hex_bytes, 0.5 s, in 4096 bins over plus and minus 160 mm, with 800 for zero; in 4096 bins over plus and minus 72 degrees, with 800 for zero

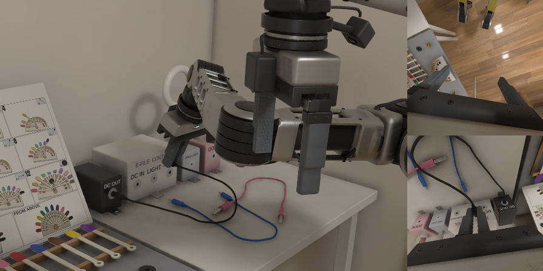R -46 441 1198, -30 91 27, -66 1 -75, 11. L 95 217 602, 0 100 0, 28 0 -96, 110. Base. Camera 555, 1 31 95, 100 -5 0

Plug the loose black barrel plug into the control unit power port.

7E78DCB3E7EA8027E6FFF800800800800800800000800800800
